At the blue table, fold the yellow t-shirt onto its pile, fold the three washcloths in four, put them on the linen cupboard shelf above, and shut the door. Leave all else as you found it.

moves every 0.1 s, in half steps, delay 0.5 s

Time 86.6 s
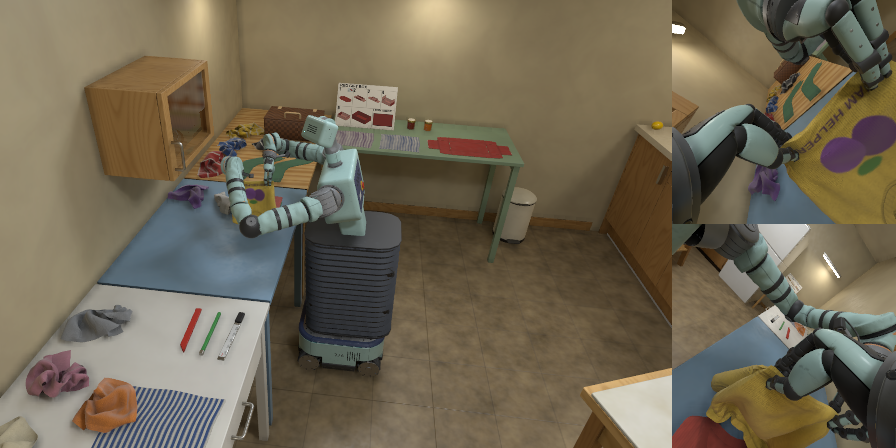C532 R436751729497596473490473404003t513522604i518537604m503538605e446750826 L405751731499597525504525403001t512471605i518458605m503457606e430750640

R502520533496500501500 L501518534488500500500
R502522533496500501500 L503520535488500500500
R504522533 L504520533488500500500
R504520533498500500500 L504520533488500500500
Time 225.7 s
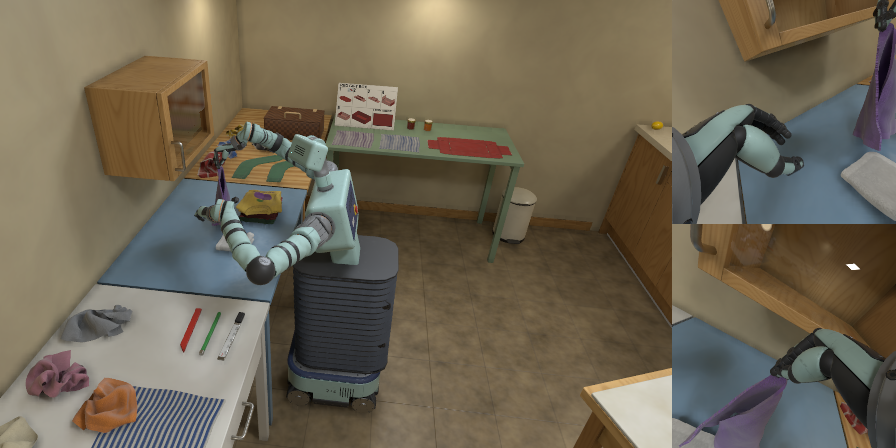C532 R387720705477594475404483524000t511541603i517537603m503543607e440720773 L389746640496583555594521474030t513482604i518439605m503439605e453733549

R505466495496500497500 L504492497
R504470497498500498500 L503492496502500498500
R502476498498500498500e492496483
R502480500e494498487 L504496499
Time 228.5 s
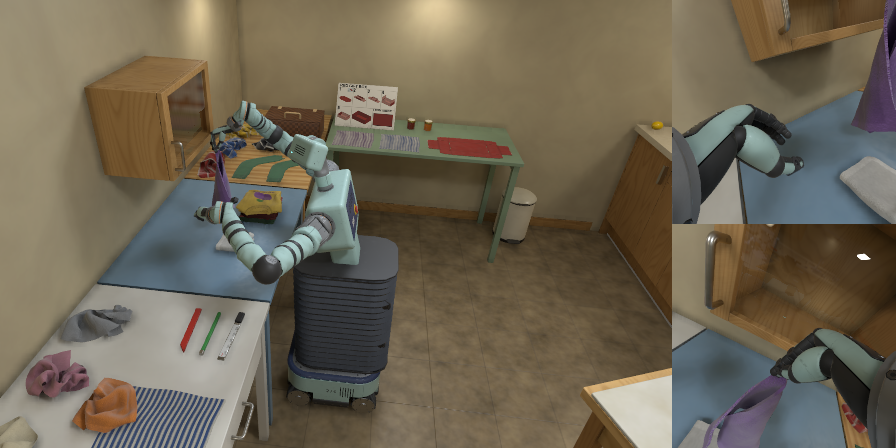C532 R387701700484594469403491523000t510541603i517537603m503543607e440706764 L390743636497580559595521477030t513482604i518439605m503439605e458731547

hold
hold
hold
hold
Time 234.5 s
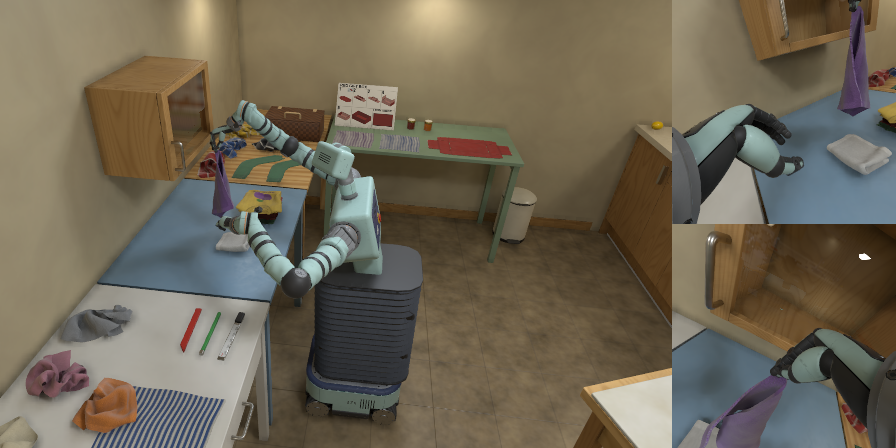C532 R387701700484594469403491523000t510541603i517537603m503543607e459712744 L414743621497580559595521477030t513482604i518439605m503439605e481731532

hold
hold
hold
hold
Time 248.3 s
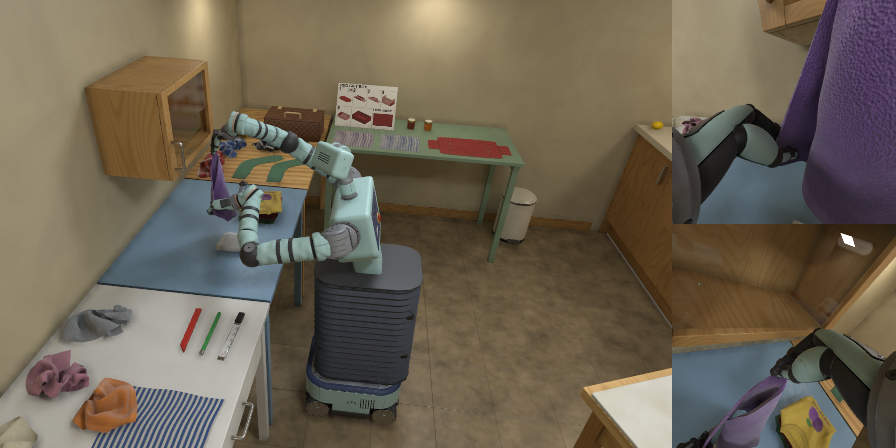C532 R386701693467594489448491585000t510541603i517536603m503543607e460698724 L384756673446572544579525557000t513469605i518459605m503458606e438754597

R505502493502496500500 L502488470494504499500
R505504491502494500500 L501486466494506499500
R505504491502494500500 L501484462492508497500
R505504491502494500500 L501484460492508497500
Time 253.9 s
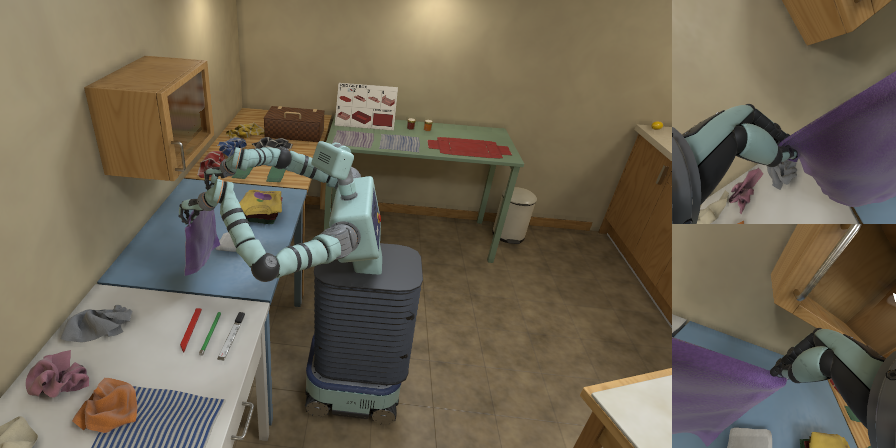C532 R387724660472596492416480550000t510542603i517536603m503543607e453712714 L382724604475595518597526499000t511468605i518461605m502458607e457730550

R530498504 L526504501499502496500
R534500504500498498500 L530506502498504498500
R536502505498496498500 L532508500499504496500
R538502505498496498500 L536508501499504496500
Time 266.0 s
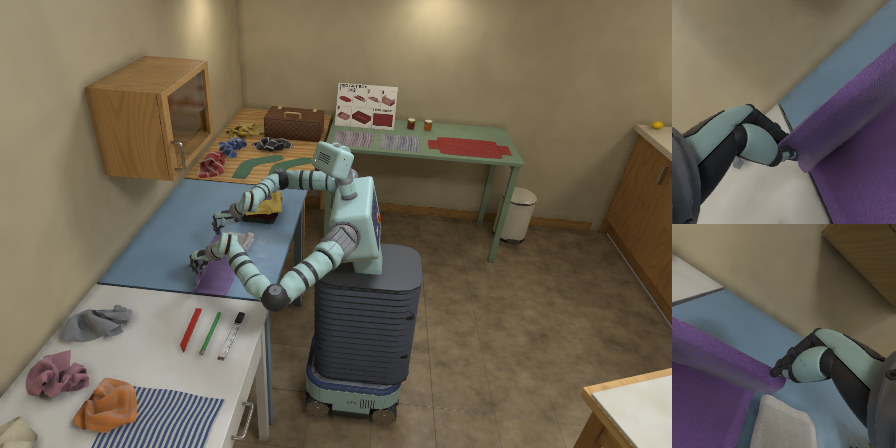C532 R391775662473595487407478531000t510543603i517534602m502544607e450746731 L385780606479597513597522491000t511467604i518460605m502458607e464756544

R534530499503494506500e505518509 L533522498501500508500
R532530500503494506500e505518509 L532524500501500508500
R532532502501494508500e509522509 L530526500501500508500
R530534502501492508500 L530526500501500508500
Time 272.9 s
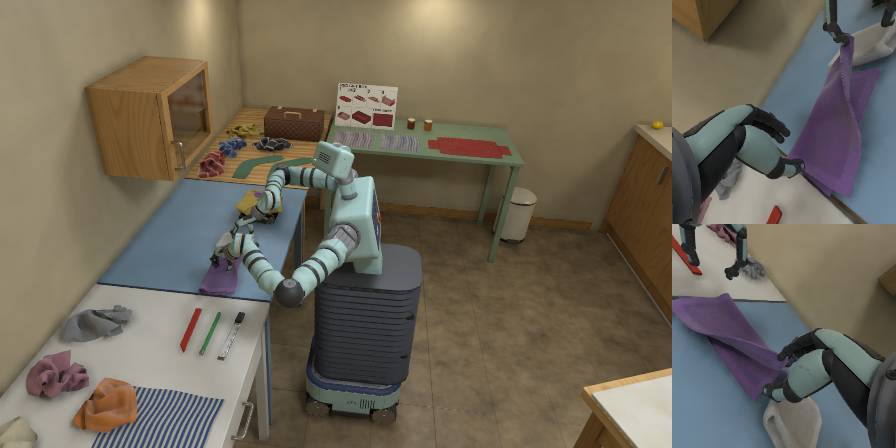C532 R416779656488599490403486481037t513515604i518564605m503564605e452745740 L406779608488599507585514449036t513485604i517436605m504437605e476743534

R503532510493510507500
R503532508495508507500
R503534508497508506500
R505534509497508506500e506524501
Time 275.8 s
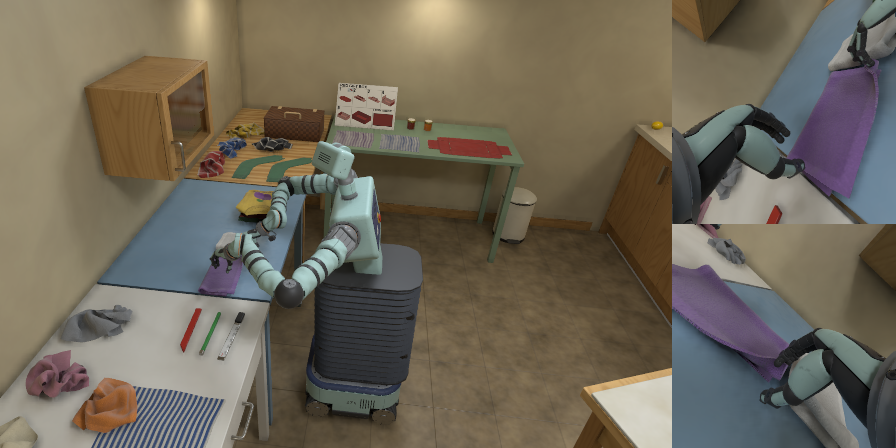C532 R416797661475596486403474498039t512507604i518549604m503567606e456761743 L406779608488599507585514449036t513485604i517436605m504437605e476743534

R504492499 L502496502500502500500t500506500i500494500m500494500
R508486497500498498500 L499496504500504500500t500509500i500491500m500491500
R513480494500496498500 L495496505500506500500i500493500
R513476490500494498500 L493496507500510500500
R508474487501490496500 L490496511498514500500
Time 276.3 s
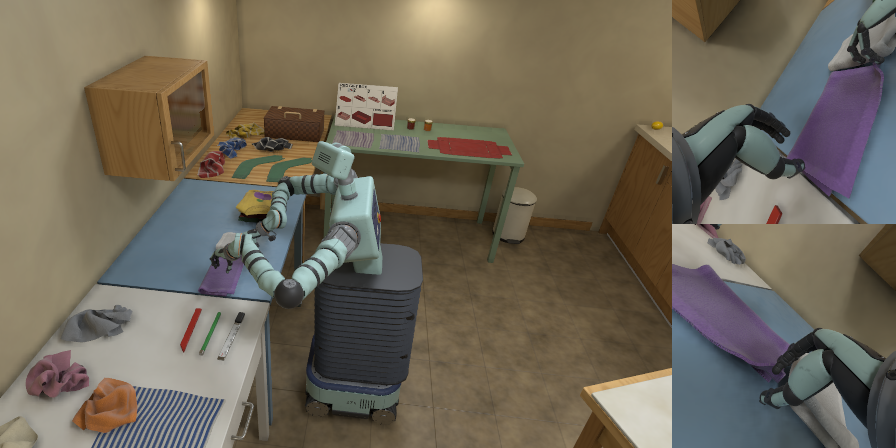C532 R416797661475596486403474498034t512506605i517538600m503568606e456761743 L406779608488599507585514449036t513485604i517436605m504437605e476743534

R502474484503486496500 L488498513498516498500
R498474486504484497500 L486498514498518498500
R498476488505480495500 L486498514498520498500
R498476488505480495500 L486496514498520498500
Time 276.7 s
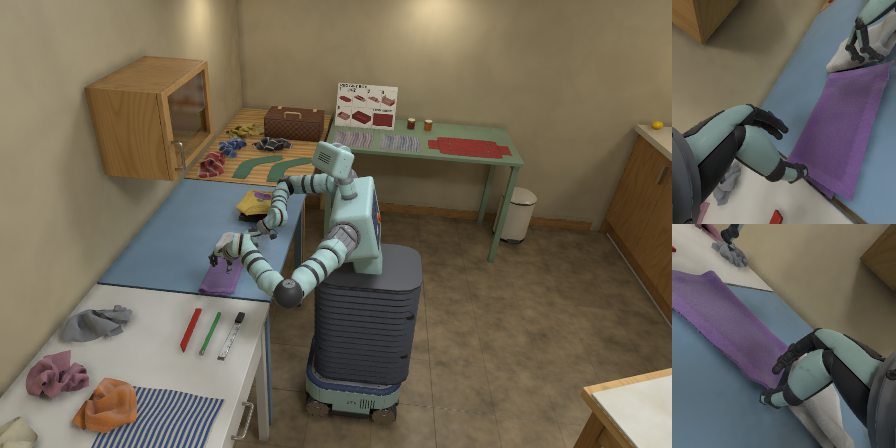C532 R418795660476596485403475496034t512506605i517538600m503568606e456760742 L405779608488599507583514446052t513493604i518428605m503428605e475743534

R496478487505480495500 L486498514498520500500
R496482487505480495500 L486498514498520500500
R495486489505480495500 L488498515498518498500
R495490489504480497500 L488496515498518498500
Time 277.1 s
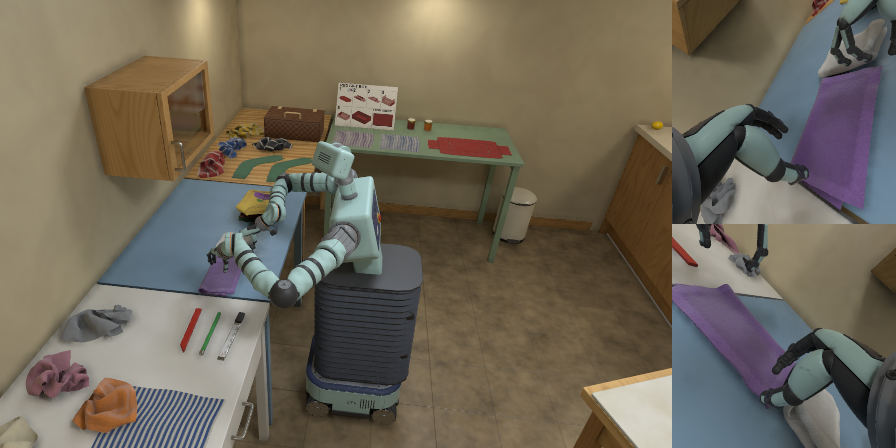C532 R418790656481597486404478484034t512506605i517538600m503568606e454756741 L402779611491599507575512435053t513494604i518428605m503428605e472746537

R495492489504480497500 L488498513498520500500
R497492490504478499500 L490500513500520500500
R495492489504478499500 L490500513500520500500
R495494489504480499500 L490500513498520500500
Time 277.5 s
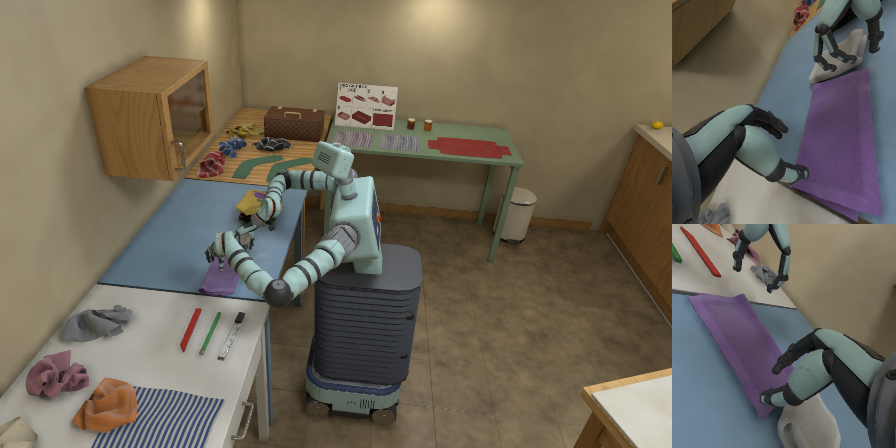C532 R417786653487598487406484469034t512506605i517538600m503568606e453751741 L398779614494600507564510424053t513494604i518428605m503428605e467749540

R497494490504480501500 L490500513498520500500
R497494492502480500500e499492496 L490502513498520500500
R495494491502480498500e497492496 L490502513498520500500
R495494491504480501500 L490502513498518500500
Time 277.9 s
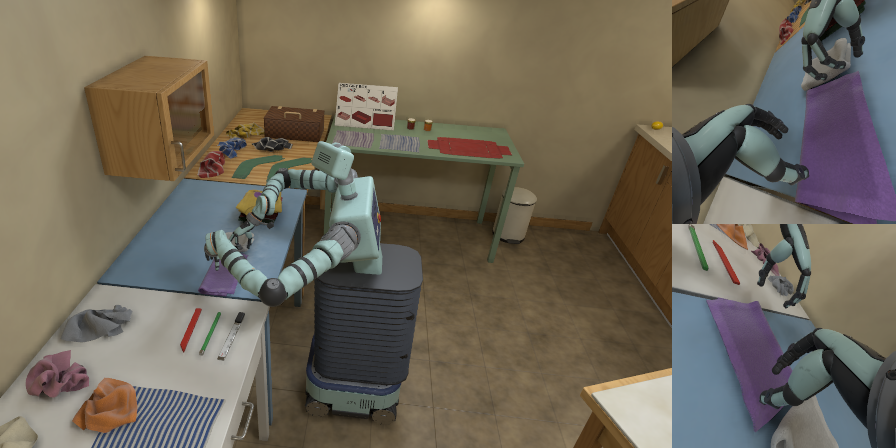C532 R415785650491599489412487453034t512506605i517538600m503568606e453749740 L396780616496600508552509415053t513494604i518428605m503428605e462751544

R495496491504478501500 L490504513498518500500
R497494492504480499500 L492500511498518502500
R497496494504482499500 L494502511498518502500
R499496494502484500500 L497502510500516500500
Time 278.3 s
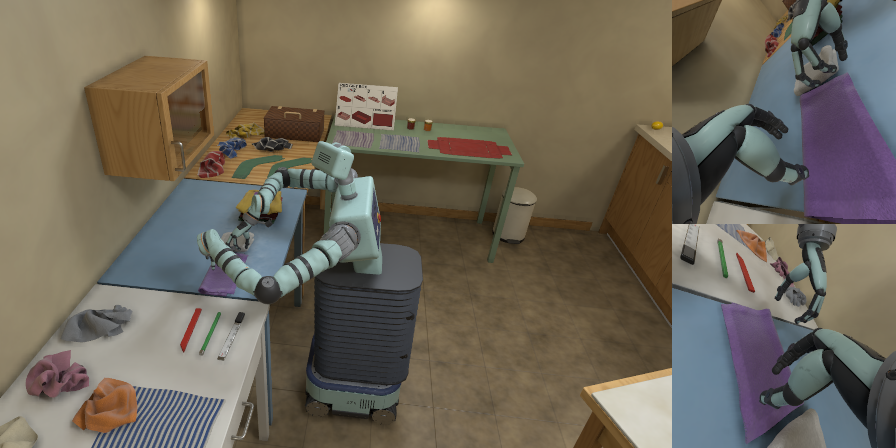C532 R414784648493599491421489440034t512506605i517538600m503568606e452747739 L393780619497600507538507408053t513494604i518428605m503428605e458753549

R499496496502488500500 L497500508500512500500
R500498500500492500500 L499500506498506500500
R502498500500496500500 L499498504498504500500
hold
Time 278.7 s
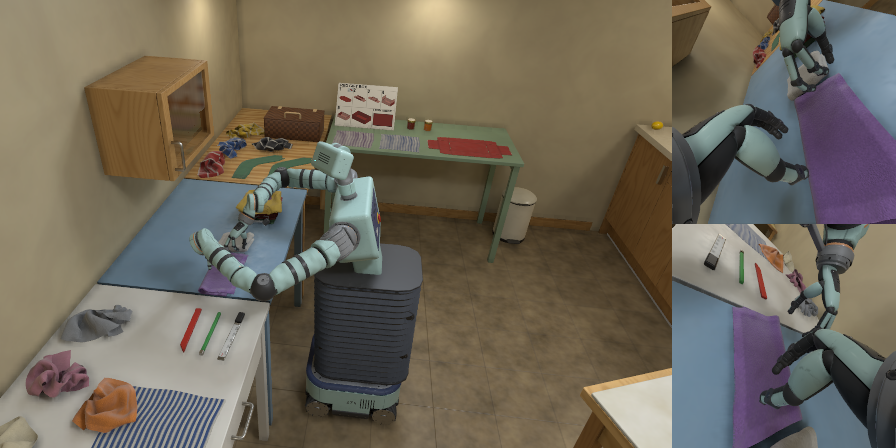C532 R412784646495600494431492428034t512506605i517538600m503568606e451746737 L390782621498600506525506403053t513494604i518428605m503428605e454754554

hold
hold
R502496500500498500500t501503500i501529505m500502500 L504498503
R502496498500496500500t501500500i500530505m500505499 L503500506500502500500
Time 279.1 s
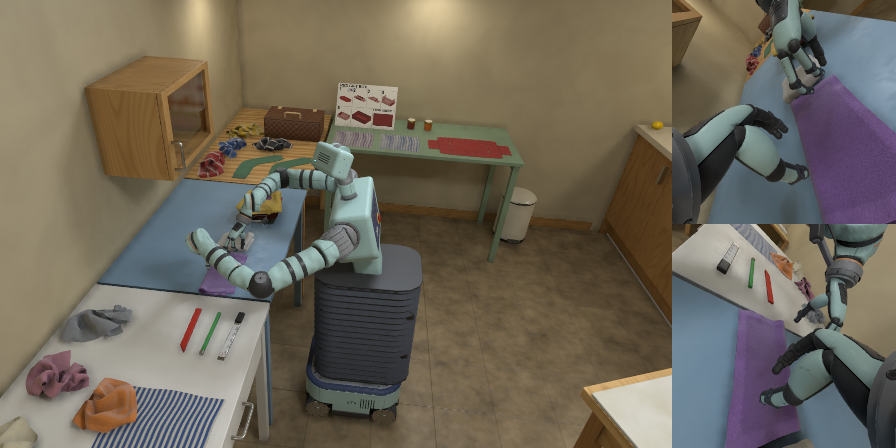C532 R412784645496600494437493422034t512506605i517538600m503568606e451747736 L389783622499600505517505402053t513494604i518428605m503428605e451755558

R503498496500492500500i500528503m500505500 L501502510500504500500
R501498496500488500500 L500504512500506500500
R501500494500486500500 L500508514500506500500
R501502490500484500500 L502510518498508502500
R501502490500484500500 L502510518498508502500
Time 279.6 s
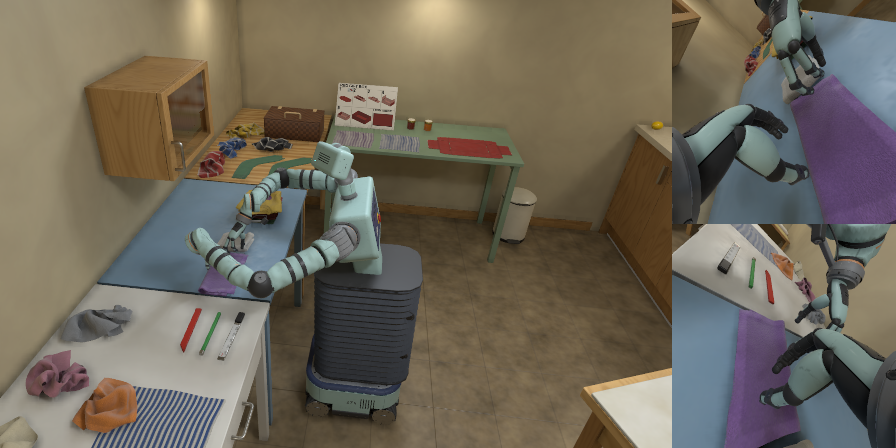C532 R412784645496600495438493422037t512506605i518544603m503568606e451747735 L389783623499600505516505401053t513494604i518428605m503428605e451755558

R501504490502484500500 L502510516500508500500
R501508490502482500500 L502512516500510500500
R499508490500482500500 L502514514498510500500
R499510490500482500500 L502514514498508500500
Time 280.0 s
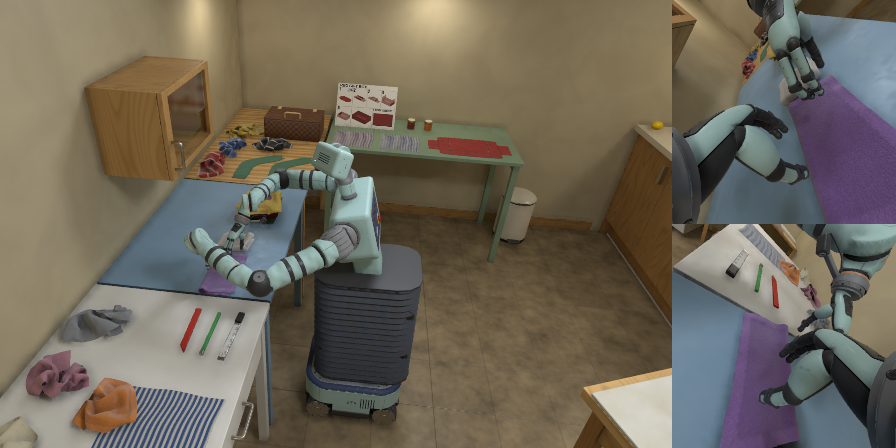C532 R411785643497600495444494417054t512506605i518572606m503573606e451747734 L389785625500600505512505401053t513494604i518428605m503428605e450756561

R501510490502482500500 L502514514500508500500
R501512490502484500500 L504514515500508502500
R502514488500484500500 L504514513500508502500
R502514488500482500500 L503516510500506500500
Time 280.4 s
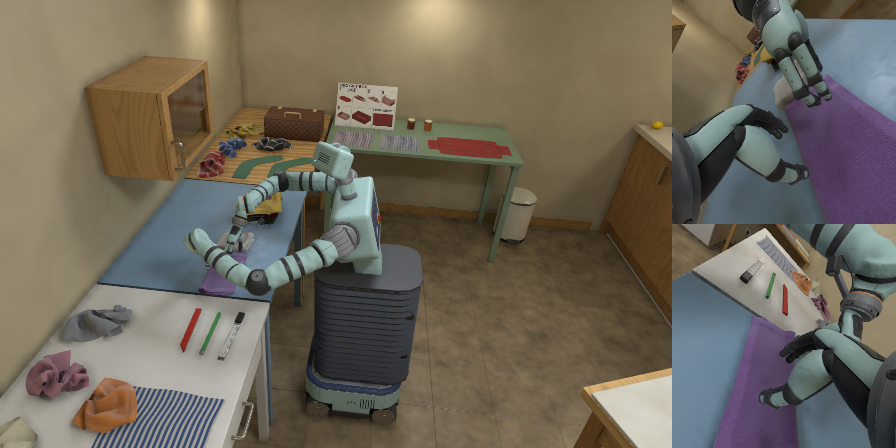C532 R411786641497600496456495410054t512506604i518572606m503573606e450749731 L389788628500600505505505400053t513494604i518428605m503428605e448758565

R499516490500482500500 L505516511500504500500
R497520490500484500500 L505518511498504500500
R497524490500484500500 L503518508498506500500
R499526490500486500500 L503516506
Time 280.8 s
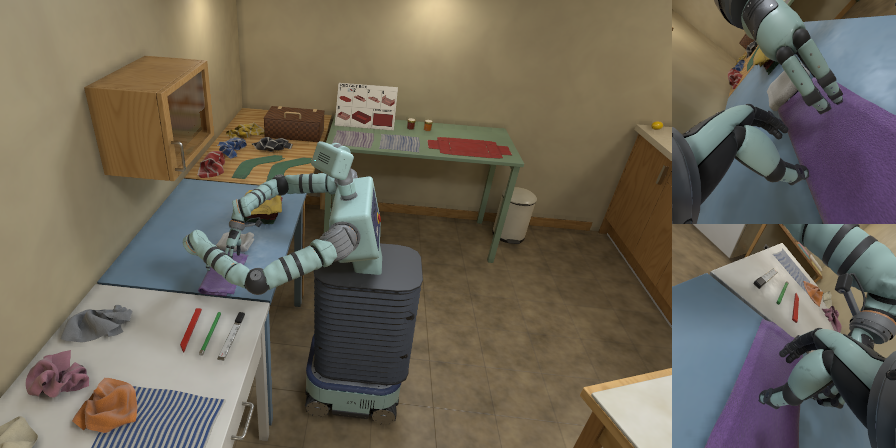C532 R411790638498600496468496405054t512506604i518572606m503573606e450752727 L389792631500600504499504400053t513494604i518428605m503428605e447760568

R497526492500488500500 L503514506500504500500
R499518496500492500500 L503508504
R500510498500496502500 L503502504
R502502500500498502500
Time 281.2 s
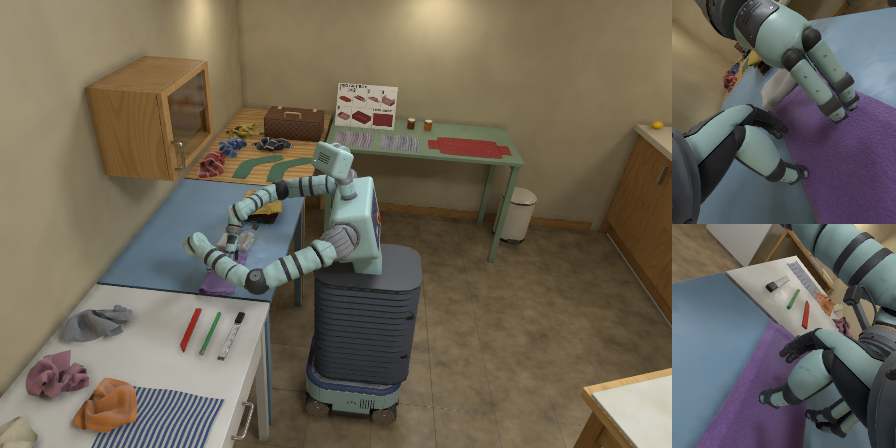C532 R410794635499600496481496402054t512506604i518572606m503573606e450755722 L389796633500600504495504400053t513494604i518428605m503428605e446762570

L504498503
hold
hold
hold
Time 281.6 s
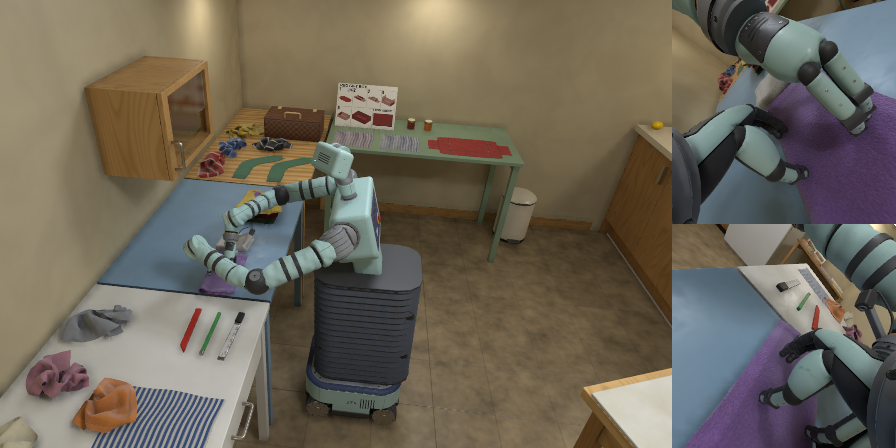C532 R409800633500600496490496401054t512506604i518572606m503573606e451759718 L389800634501600504492504400053t513494604i518428605m503428605e446764572

R502500502
R502502502 L502498500
R504504501 L502500500
R504504501
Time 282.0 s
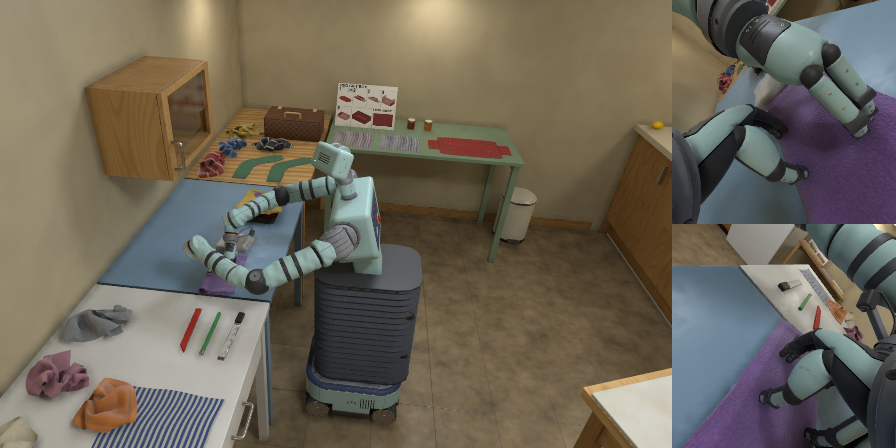C532 R409801633500600496491496400054t513506605i518572606m503573606e451759717 L389801635501600504492504400053t513494604i518428605m504428605e446764572

R502504502 L502498502
R502504502 L502500502
Rm501500499
Ri500501499 L502500500
L502500500t500500501
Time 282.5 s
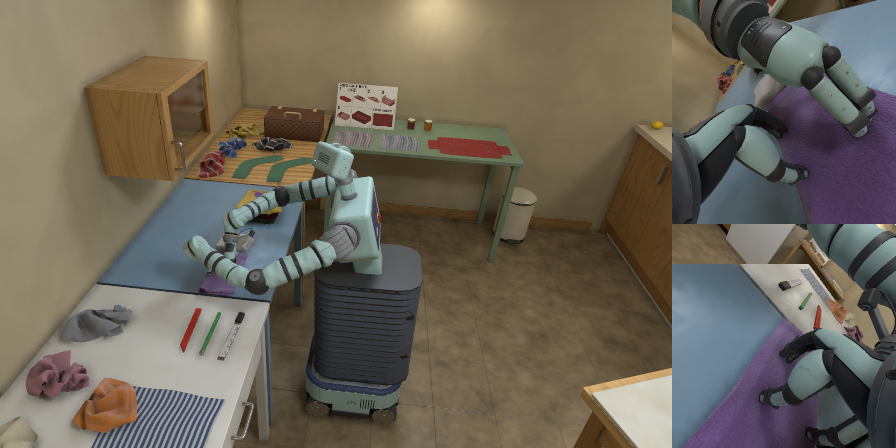C532 R409801633499600496491496400054t513506604i518572606m503573606e451760717 L389801635501600504491504400053t513494604i518428605m504428605e446764572

L502500502
L502500502
Lm500499500
R502504500i500501501m500499501
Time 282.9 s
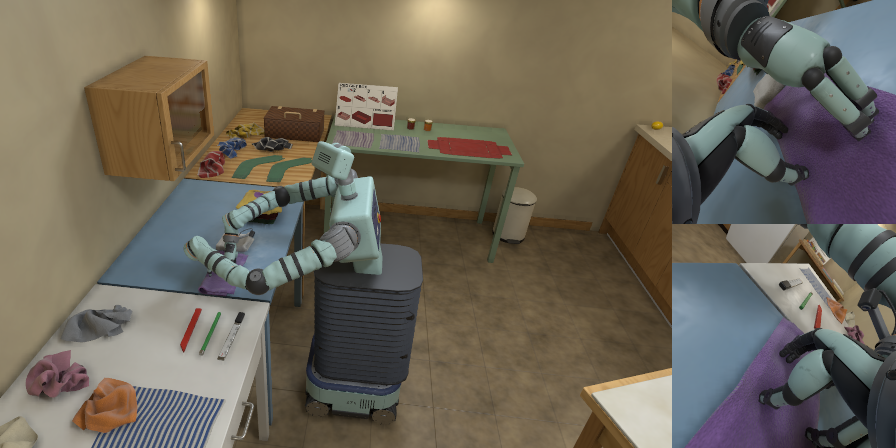C532 R409802633499600496491496400054t512506604i518572606m503573605e451760717 L389801635501600504491504400053t513494604i517428605m504428605e446764573

Rt501501500
Li501499500
Rt501504500i500497500m500497500 Li500503500m500502500
Rt500506500i500496500m500495500 Lt500498499i500506500m500505500
L502502500
Rt500506500i500495500m500495500 Lt500497500i500505500m500505500
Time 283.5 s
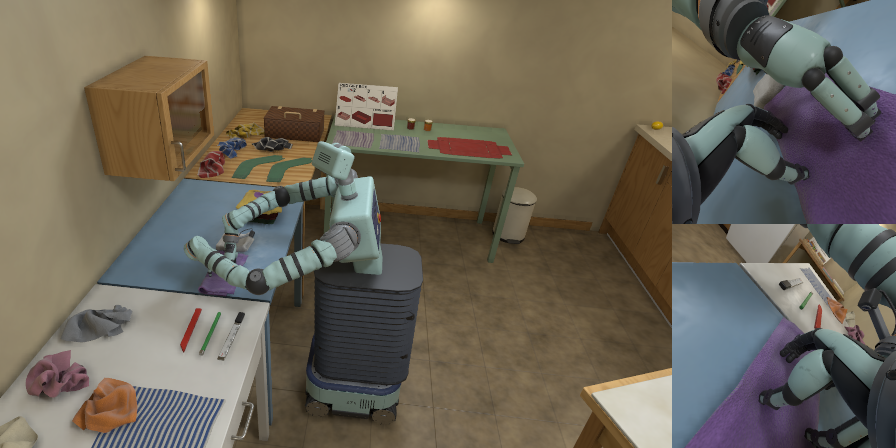C532 R409802633499600497491497400055t512505604i518573605m504573605e451760717 L389801635500600503492503400054t512494605i517428605m504428605e446764573

Rm500495500 Lt500494500i500505500m500505500
Rt500506501i500495500m500495500 Li500505500m500505500
Ri500495500m500495500 Li500505500m500505500
Ri500495500m500495500 Lt500495500i500505500m500505500
R502504502t501504500i500494500m500495500 Lt500495500i500505500m500505500
Ri500494500m500495500 Lt500495500i500505500m500505500
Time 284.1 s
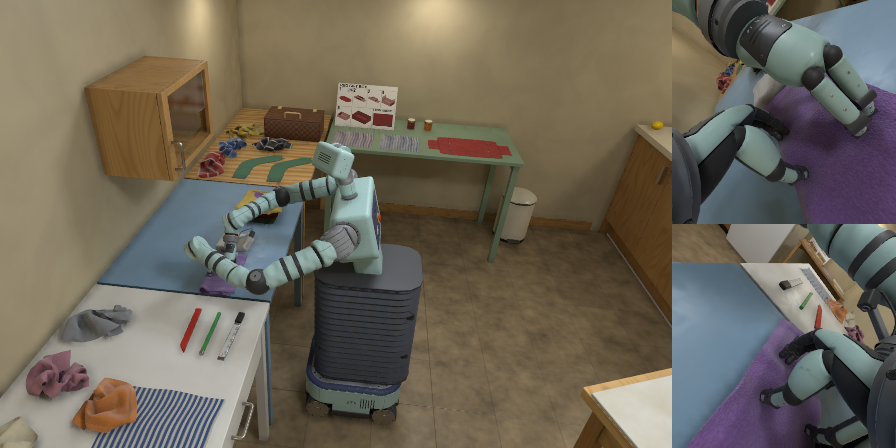C532 R409802633499600497491496400049t512507604i518569606m503569605e451760717 L389802635500600503492503400049t512494604i518433605m504432605e446764573

Ri500494500m500495500 Lt500495500i500505500m500505500
Rt501505500i500494500m500495500 Lt500495500i500505500m500505500
Rt500506500i500493500m500494500 Lt500495500i500505500m500505500
R502502502i500493500m500494500 Lt500495500i500505500m500505500
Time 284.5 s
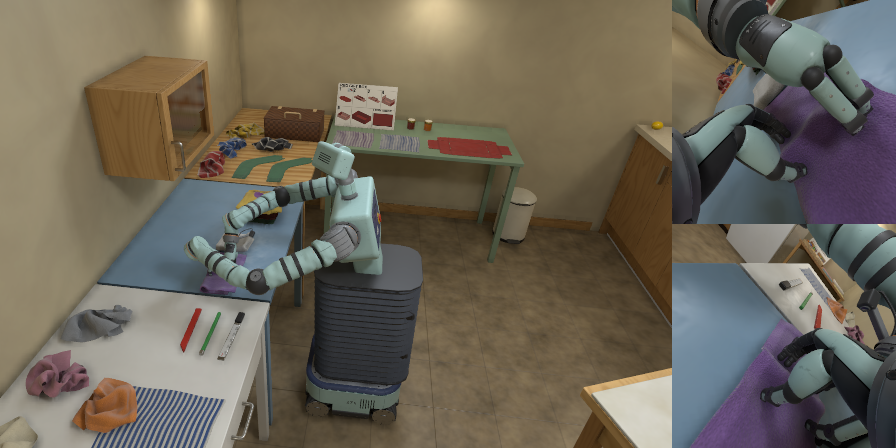C532 R409802633499600497491496400042t512509605i518564606m503564605e451760717 L389802635500600503492503400039t513490604i518438605m504438605e446764573

Rt500506500i500493500m500494500 Lt500494500i500506500m500505500
R502504500t501507500i500492500m500494500 Lt500494500i500506500m500505500
Ri500492499m500494499 Lt500494500i500507500m500505500
Rt501508500i500491499m500494500 Lt500493500i500507500m500505500
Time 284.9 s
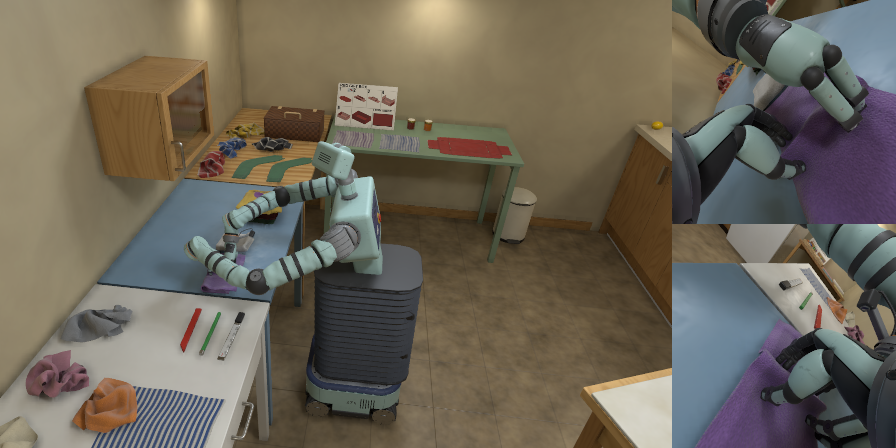C532 R409802633499600497491497400036t512510605i518557606m503558605e451760717 L389802635500600503492503400030t513486604i518444605m504444605e446764573

R502504502t501508499i500492498m500494499 Lt499493500i500508499m500506500
Rt501509499i500493498m500494499 Lt499493500i500509498m500506500
Rt501508500m500494500 Lt499492499i500509497m500506499
Rt501503500 Lt499496499i500507498m500507499
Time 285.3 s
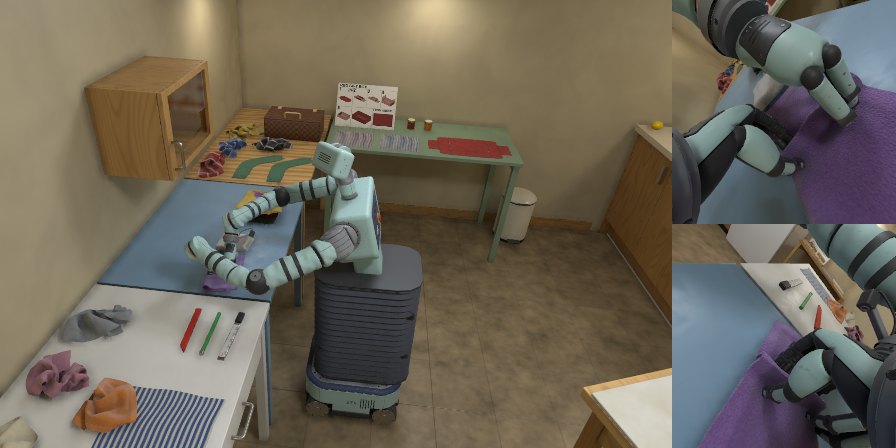C532 R409802633499600496491496400025t512513605i518550606m503552606e451760717 L389801635500600503492504400021t513483605i518449606m504449605e446764573

Rm500494499 Lt500488497i499506498m500504498
Rt502519495i499492497m501494496 L500502500t501474491i497515493m500507495
Rt504533488i497484492m501490494 Lt504461482i496523487m501512492
Rt506542480i496478486m502486491 Lt505459479i496526485m501512493
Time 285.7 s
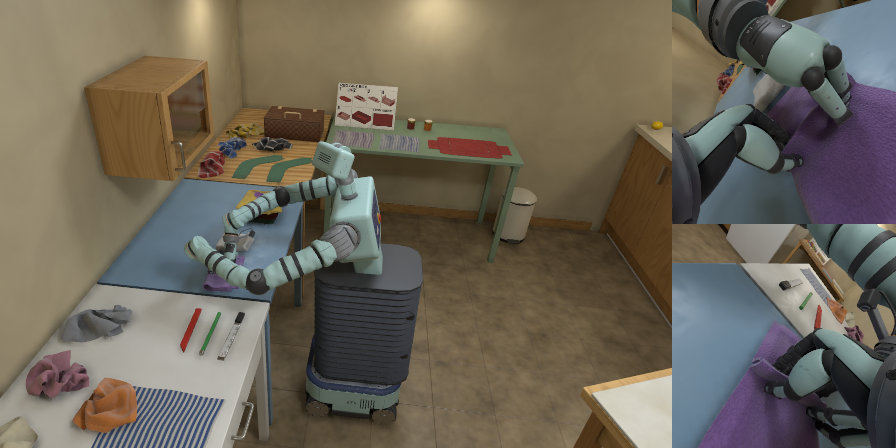C532 R409802633499600496491496400013t512518605i518542605m503546605e451760717 L389801635500600504492504400011t513479605i518455606m504455606e446764573

Ri496478486m502486492 Lm502512493
Rt506539480 Lt505461479i496525485m501513493
Rt506539480i496477485m502485492 Lt505460478i496526484m501514492
Ri496476485
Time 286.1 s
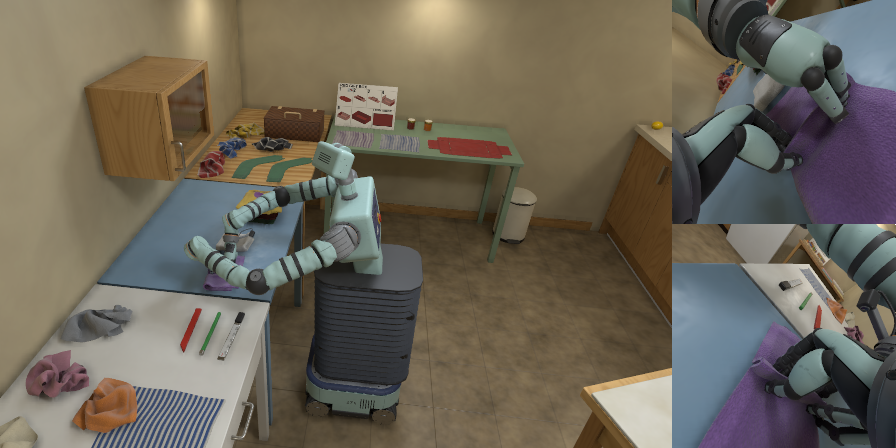C532 R409802633499600496491496400008t512520605i518539604m503543606e451760717 L389801635500600504492504400006t513477605i519458606m503458605e446764573

R504504501i496476484
Rt506539479m502484491
Rt506540479
hold
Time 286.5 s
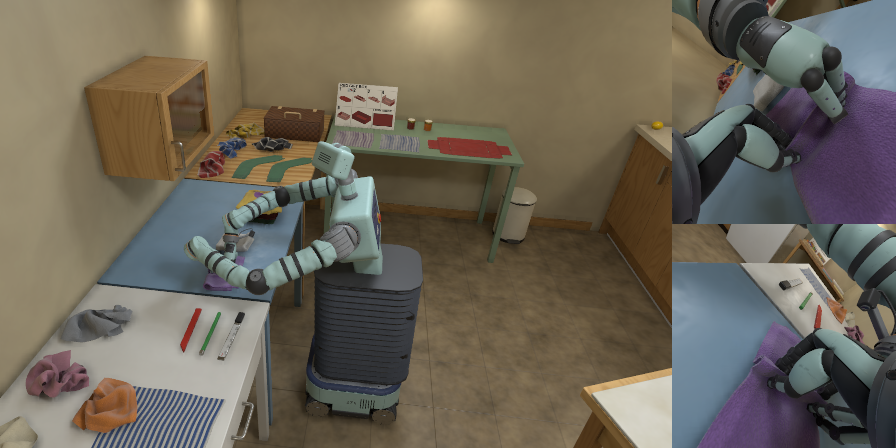C532 R409802633499600496491496400003t512525604i518539604m503542605e451760717 L389801635501600504492504400003t513474605i518459605m503459605e446764573

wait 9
L500502500
hold
R502504502
hold
hold
R504500503 L500498500
R504494503 L500492500
R502484500 L500484500
R504474501 L502474500
R506464503 L504464501
R504458503 L504458501
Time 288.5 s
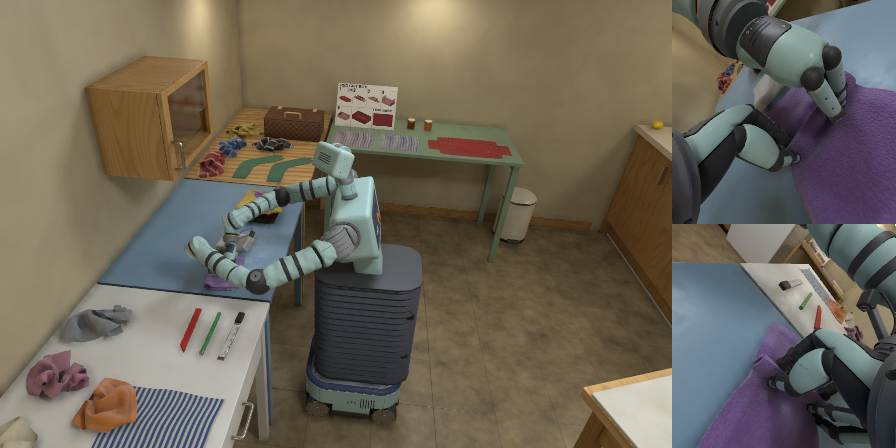C532 R409802633499600496491496400002t512525604i518539605m503541606e451760717 L389801635501600504492504400003t513474605i518459605m504459605e446764573

R504456503500500498500 L502454500500502502500
R504456503 L502456500
R502456500 L502458500
R504458503502500500500 L500456502
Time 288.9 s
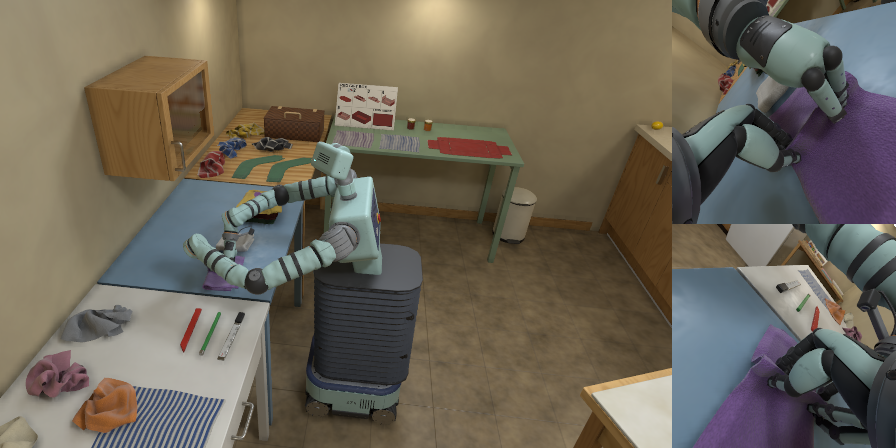C532 R409798633499600496491496400002t512525604i518539605m503541606e451759717 L389798635501600504492504400003t513474605i518459605m504459605e446763572

R503456504 L501454504502500500500
R503454506502502500500 L503452506
R505454509504502499500 L503452508
R504458513504500499500 L503454510502500500500
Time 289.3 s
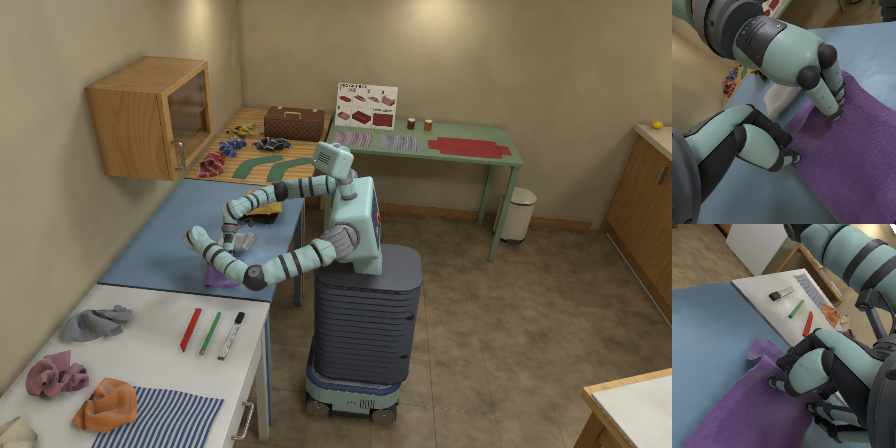C532 R409789633500600497491497400002t512525604i518539605m503541606e450753717 L389789635500600504491503400003t513474605i518459605m504459605e445759571

R504464517504500501500 L502462514
R506470519504500501500 L504470519502500500500
R507476525506500499500 L505476525504500499500m501514492
R506478531506500499500 L506478531506500499500
